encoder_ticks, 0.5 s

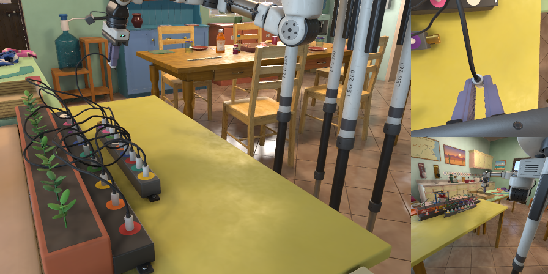R joints 72 107 -93 84 94 -83 4, 768 -333 222, 13 -21 -97, 12 -97 22, 13. Torso joints 675. Base. Camera 1079 862 434, -46 -80 -38, -87 49 1
2872,3261,987,2999,3113,1099,2091,13,675,0,0,2048

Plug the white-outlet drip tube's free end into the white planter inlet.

2863,3128,975,2974,2912,1413,2355,0,677,0,0,2048
